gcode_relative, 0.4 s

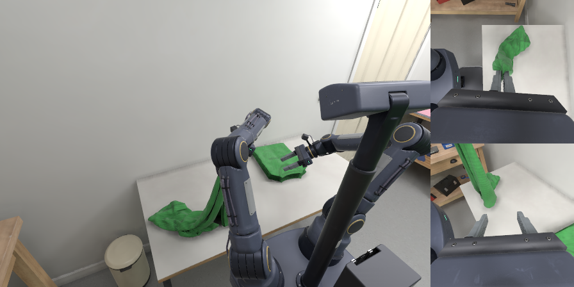R 403 -209 331, 39 72 -58, 87 -48 0, 66. L 429 71 415, 6 50 -86, 99 -11 0, 5. Base. Camera -245 450 1016, 77 -34 -55, -41 -91 -1

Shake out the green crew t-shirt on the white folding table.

T2 G91 G1 X0.1 Y-3.4 Z13.1 A0.0 B0.1 C7.6 S0.0
